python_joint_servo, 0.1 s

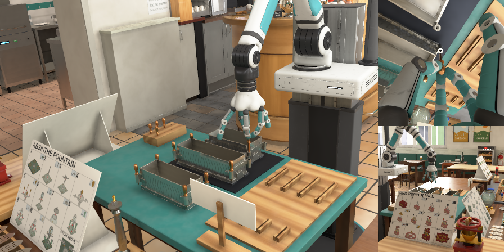R joints 2 21 119 0 40 -62, 515 -18 993, 0 0 -100, 50 87 0, 7, tips 0 -11 145, 89 -29 145, 7 10 146, -7 9 146, -89 -29 145. Torso joints 745. Base. Camera 1520 599 1497, -70 -61 -37, -62 78 -9
arm.servo_j([0.040, 0.365, 2.070, -0.002, 0.706, -1.084])
arm.gripper.move(0.007)
arm.move_thumb(0.000, -0.011, 0.145)
arm.move_index(0.089, -0.029, 0.145)
arm.move_middle(0.007, 0.010, 0.146)
arm.move_ring(-0.007, 0.009, 0.146)
arm.move_little(-0.089, -0.029, 0.145)
torso.move(0.745)
base.move(0.000, 0.000, 0.000)

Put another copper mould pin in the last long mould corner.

arm.servo_j([0.043, 0.375, 2.071, 0.010, 0.693, -1.096])
arm.gripper.move(0.009)
arm.move_thumb(0.000, 0.012, 0.128)
arm.move_middle(-0.007, -0.009, 0.130)
arm.move_ring(0.008, -0.011, 0.130)
